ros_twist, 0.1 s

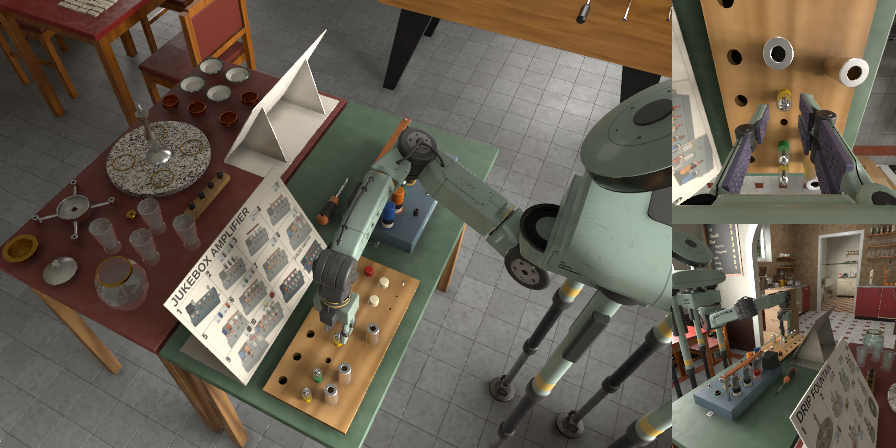R 572 300 77, 0 0 -100, -100 0 0, 34. Base. Camera 303 780 1189, 29 -53 -79, -89 -46 -2

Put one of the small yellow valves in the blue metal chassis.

twist: {linear: {x: -0.001, y: 0.002, z: -0.091}, angular: {x: 0.00, y: 0.00, z: 0.00}}
gripper: {position: 0.034}
cmd_vel: {linear: {x: 0.000, y: 0.000}, angular: {z: 0.00}}
